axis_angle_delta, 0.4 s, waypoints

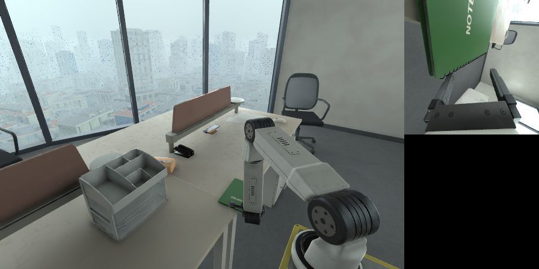R 376 -338 31, 22 -86 -47, 28 -40 87, 68. Camera 163 404 729, 52 -74 -43, -82 -57 0

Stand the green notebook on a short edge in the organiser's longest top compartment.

position: 1.8 4.2 -2.5; rotation: -0.70 -0.61 0.37 25.4
